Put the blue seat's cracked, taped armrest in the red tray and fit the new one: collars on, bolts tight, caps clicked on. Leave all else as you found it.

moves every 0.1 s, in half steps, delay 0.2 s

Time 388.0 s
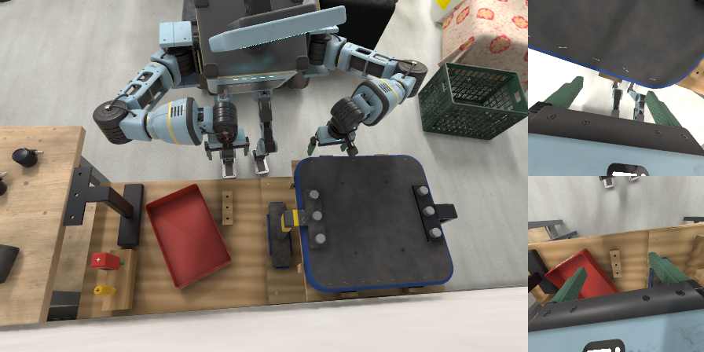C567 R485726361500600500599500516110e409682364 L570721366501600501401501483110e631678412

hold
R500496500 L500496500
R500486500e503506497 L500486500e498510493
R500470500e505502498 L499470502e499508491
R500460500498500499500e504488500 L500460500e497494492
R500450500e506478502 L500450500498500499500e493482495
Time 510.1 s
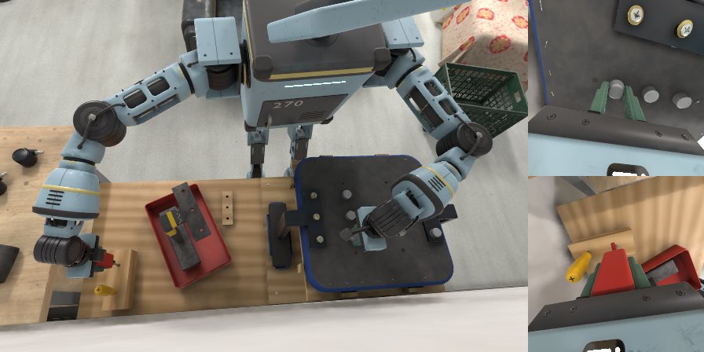C567 R393736276500600500495500600042e410662349 L582714291500600500495500600027e643660340

L416484495
L418486496
L425488499
L453492499
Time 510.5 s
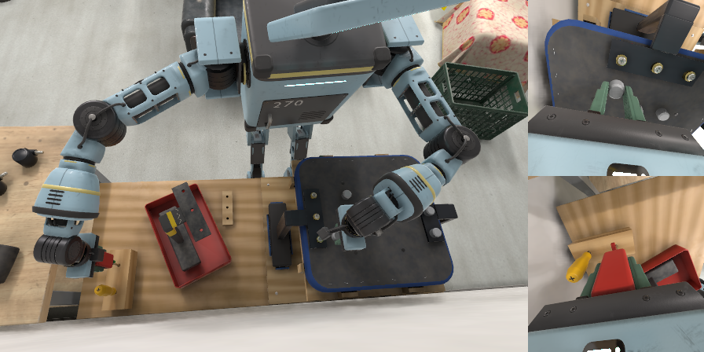C567 R393736276500600500495500600042e410662349 L565710290500600500495500600027e631657335

L483496500
hold
hold
hold
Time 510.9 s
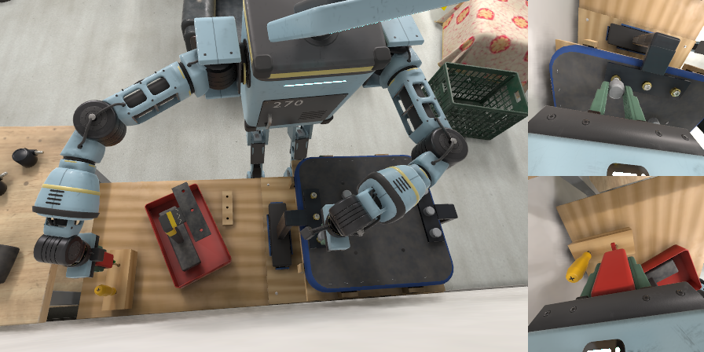C567 R393736276500600500495500600042e410662349 L557709290500600500495500600027e622656332

hold
hold
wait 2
R499518502 L503518499
R501538503 L503534499
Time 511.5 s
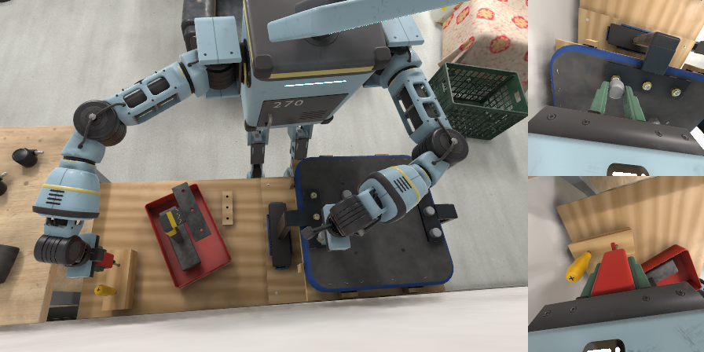C567 R393736276500600500495500600042e410662349 L557709290500600500495500600027e622656332

R501548503 L501540498
R499544502502500501530 L500532500
R499526502 L499526502
L499522502
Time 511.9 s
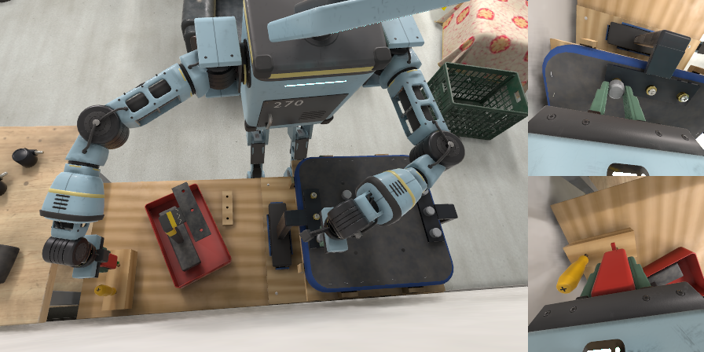C567 R393744276500600499495501600042e411665348 L557715290500600500495500600027e622659332

L500520500e500502500
R500502500 L501518498e500502500
L501518498
R501496498 L503516499
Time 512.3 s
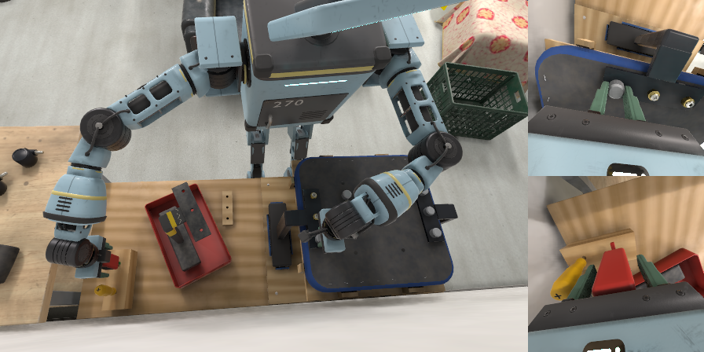C567 R393746277500600500495500600072e412666347 L557718290500600500495500600027e622661332

R501470498 L503508499
R499442497 L503498499
R499428497 L503496499
R501426498
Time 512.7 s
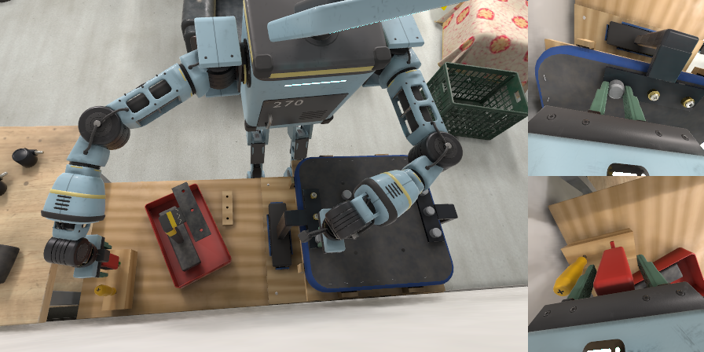C567 R393742277500600500495500600072e411665347 L557718290500600500495500600027e622661332

R500428500
R500430500
R500430500e496472505
R502436501500500500500
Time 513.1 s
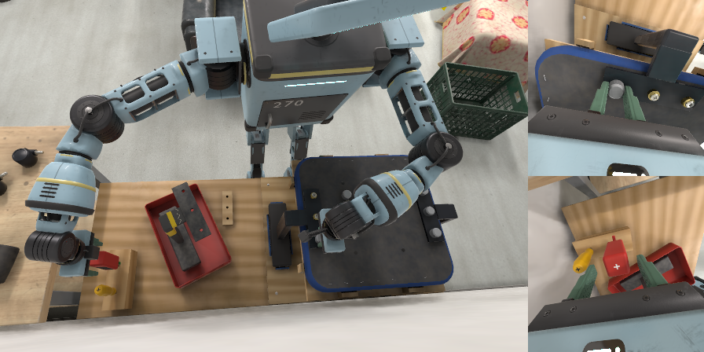C567 R393726276500600500495500600072e409660351 L557718290500600500495500600027e622661332

R500460500
R500488500
hold
hold
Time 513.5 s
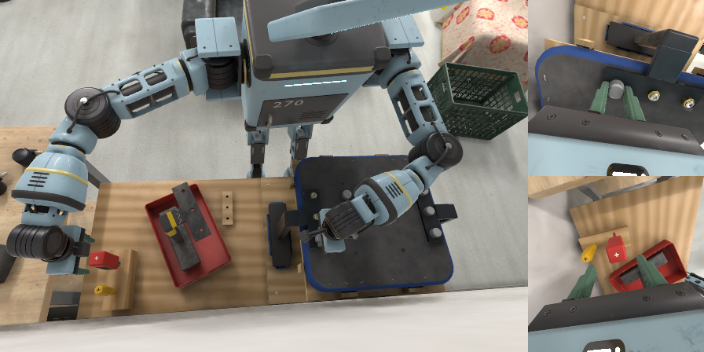C567 R393715276500600500495500600072e408656352 L557718290499600500495500600027e622661332

hold
L503496499500500500517
hold
L500498500
hold
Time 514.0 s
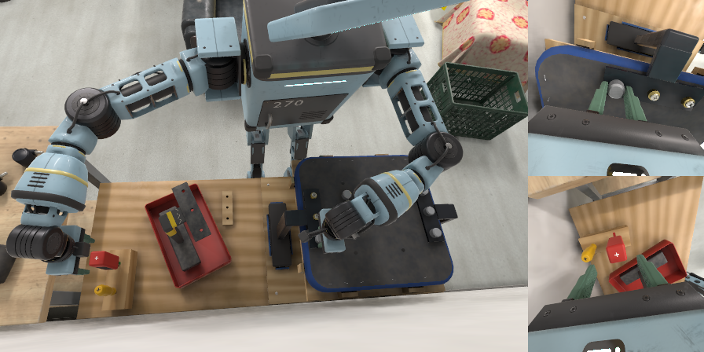C567 R393715276500600500495500600072e408656352 L557718290500600500495500600037e622661332

L499496502
L507474505
L519454512
L542464529
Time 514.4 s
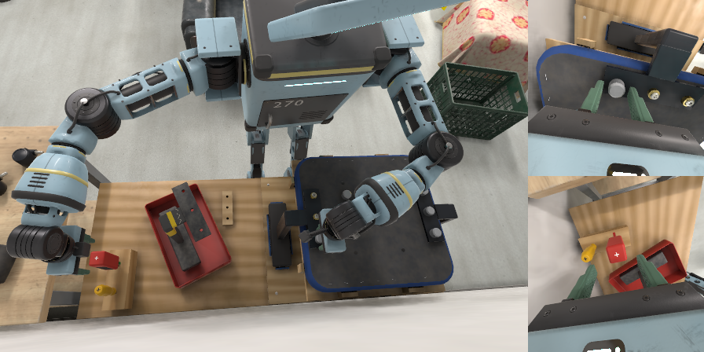C567 R393715276500600500495500600072e408656352 L557718290500600500495500600044e622660332

L564488546
L576500553e586496531
L578500554
L575498555
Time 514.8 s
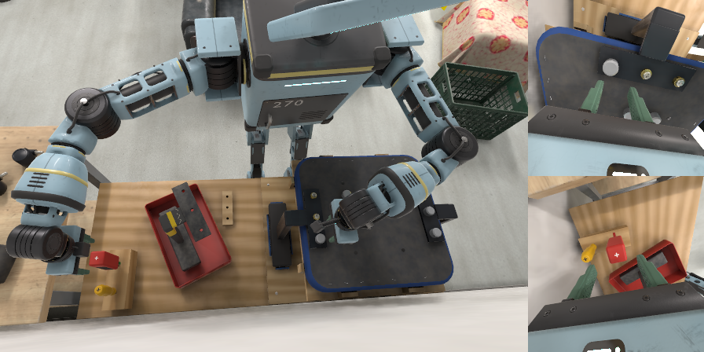C567 R393716276500600500495500600072e408656352 L566711296500600499495501600044e633658335

L570500553
L543500532
L515500510
L500500500
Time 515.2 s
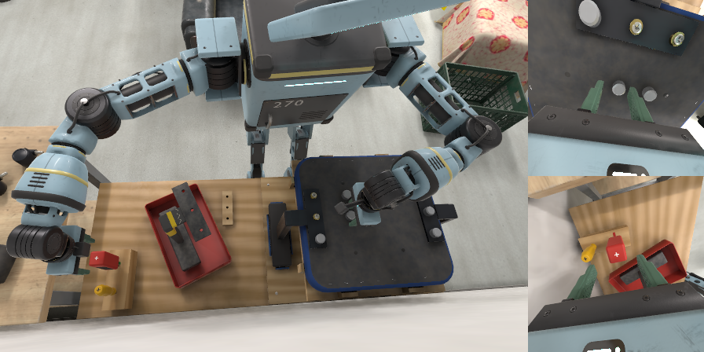C567 R393715276500600500495500600072e408656352 L582711307499600499495501600044e650657344

hold
L500504500
L502520501
L501536498
